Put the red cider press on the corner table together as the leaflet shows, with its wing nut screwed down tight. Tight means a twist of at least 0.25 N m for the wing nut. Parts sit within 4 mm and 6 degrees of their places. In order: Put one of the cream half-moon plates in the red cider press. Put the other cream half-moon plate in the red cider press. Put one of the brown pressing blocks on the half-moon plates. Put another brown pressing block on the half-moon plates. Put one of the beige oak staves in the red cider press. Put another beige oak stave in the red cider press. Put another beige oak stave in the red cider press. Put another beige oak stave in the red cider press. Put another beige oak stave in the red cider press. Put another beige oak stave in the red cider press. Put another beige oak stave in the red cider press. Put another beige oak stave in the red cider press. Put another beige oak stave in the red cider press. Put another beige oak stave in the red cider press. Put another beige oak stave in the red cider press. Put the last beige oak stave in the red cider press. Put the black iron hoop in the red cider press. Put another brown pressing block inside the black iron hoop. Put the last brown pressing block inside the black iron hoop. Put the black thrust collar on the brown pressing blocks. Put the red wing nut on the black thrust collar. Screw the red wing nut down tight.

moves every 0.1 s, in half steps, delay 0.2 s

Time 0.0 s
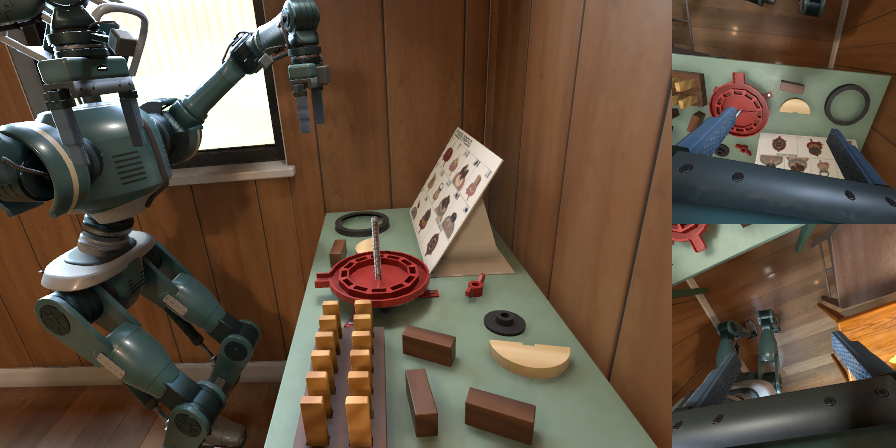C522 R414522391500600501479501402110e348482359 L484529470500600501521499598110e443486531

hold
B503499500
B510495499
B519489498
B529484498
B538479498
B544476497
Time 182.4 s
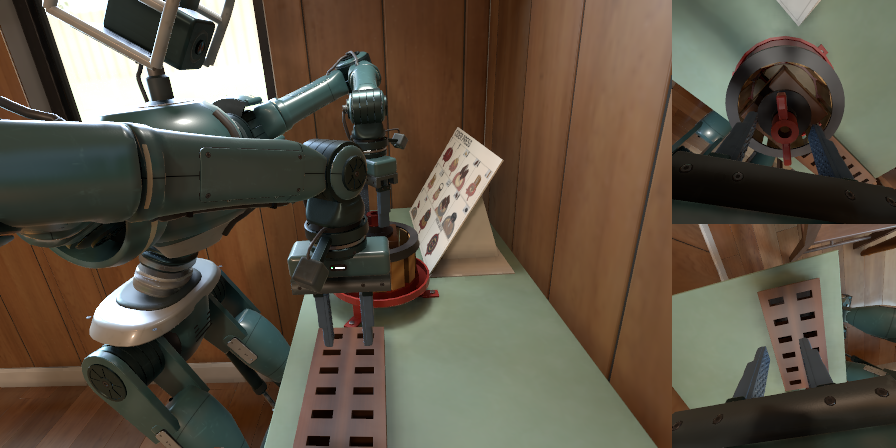C522 R495579347500600500400500508037e443505295 L511572431500600501537500407058e511505504

hold
hold
hold
hold
L500500500498506499500
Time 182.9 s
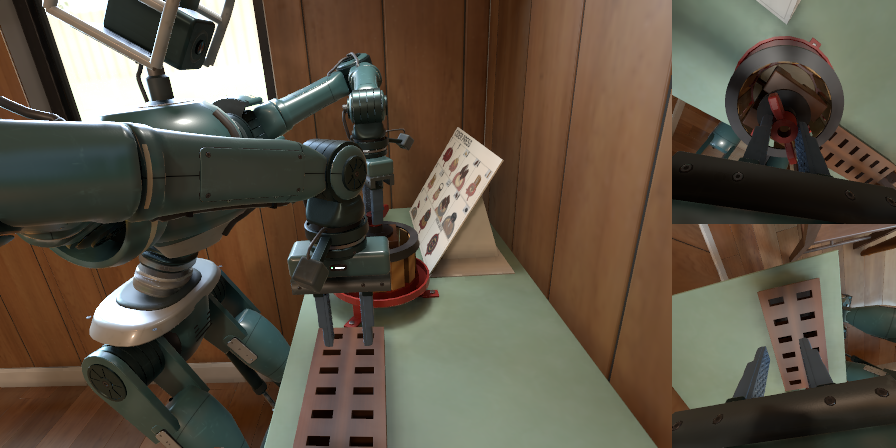C522 R495579347500600500400500508037e443505295 L511572431500600501528501404029e512506504

L500500500498544499500
L500500500500586500500e502508504
L500500500500604500500
L500500500498608499500
L498500499498608499500
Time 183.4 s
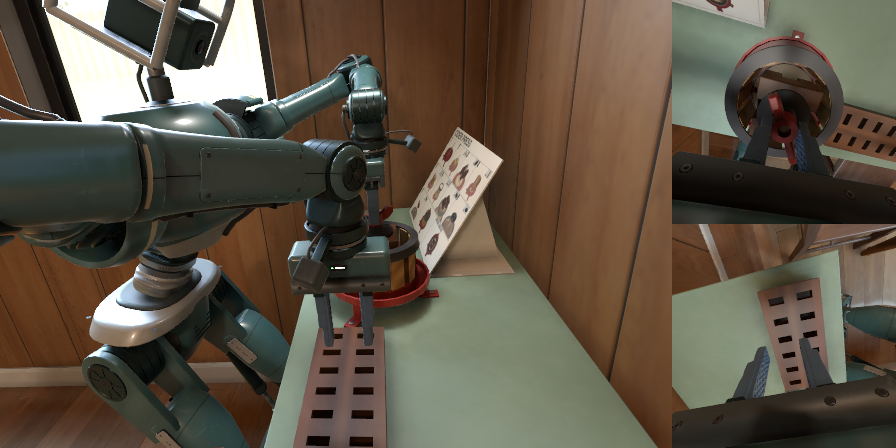C522 R495579347500600500400500508037e443506295 L511572431500600501495501400028e512507504

L500500497500604500500e504510498
L500500497500588500500
L500500497499570502500
L498500499499560502500
L498500499500558500500
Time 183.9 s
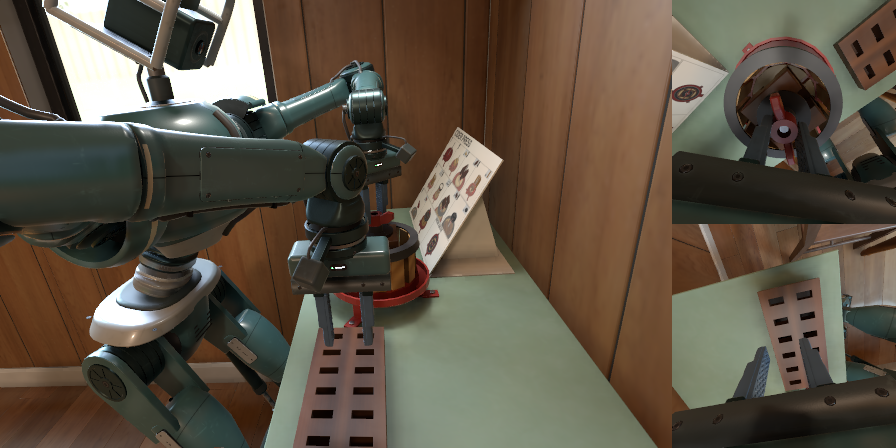C522 R495579347500600500400500508037e443506295 L512572431501600501415501447028e513510505

L498500499500560500500e501502498
L498500499498560499500
L498500499497558500500
L498500499500558500500
L497500498500560500500
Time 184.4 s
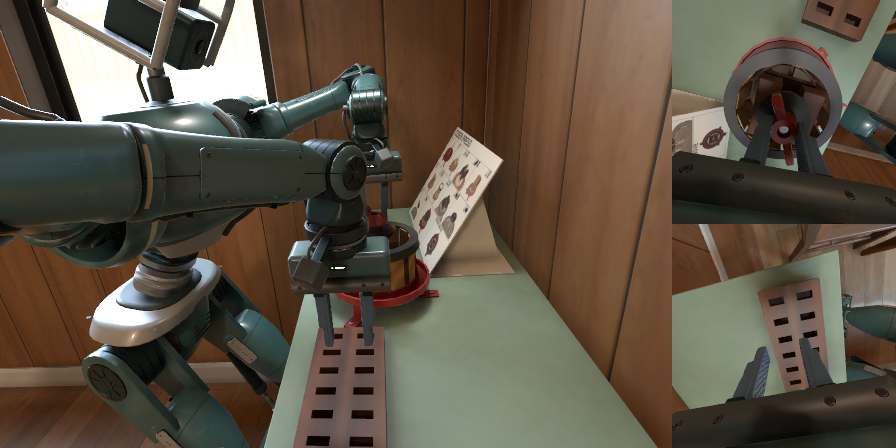C522 R495579347500600500400500508037e443505295 L512572431500600501400500502028e513512505

L497500498500560500500
L498500499500560500500e500502503
L497500500500560500500
L500500500500476500500
hold
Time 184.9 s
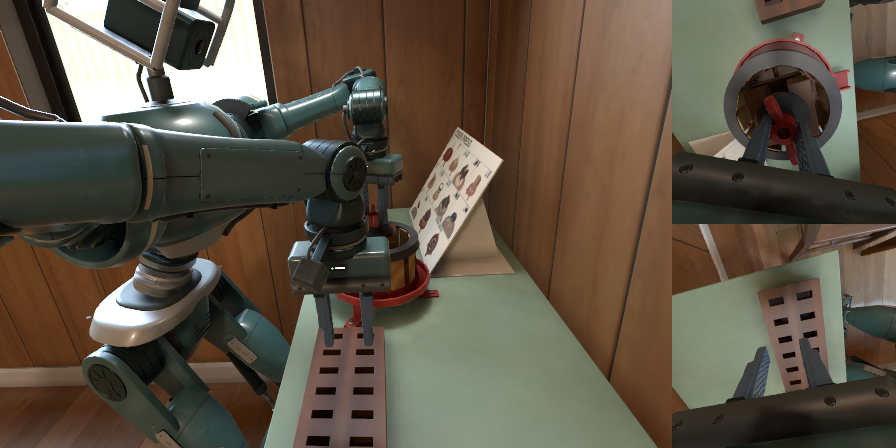C522 R495579347500600500400500508037e443506295 L512572430500600501419500559030e514514505

hold
hold
hold
L500500500500500500522
hold
hold
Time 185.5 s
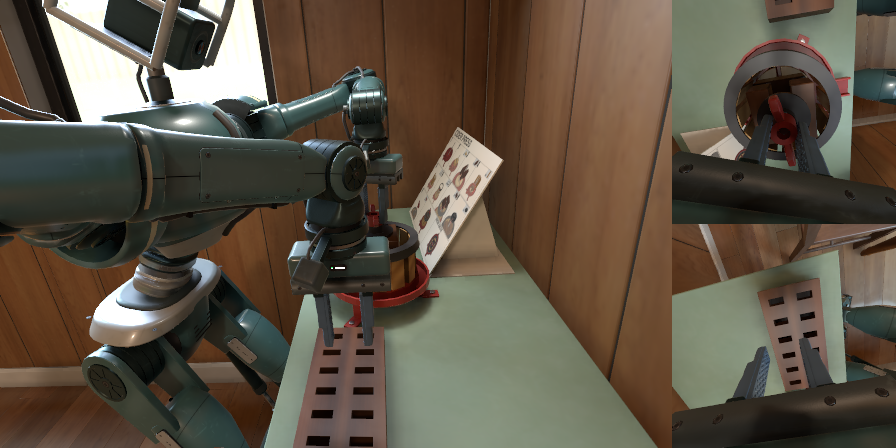C522 R495579347500600500400500508037e443506295 L512572430500600501411500545028e514514505

hold
hold
hold
L500488500
L500466500
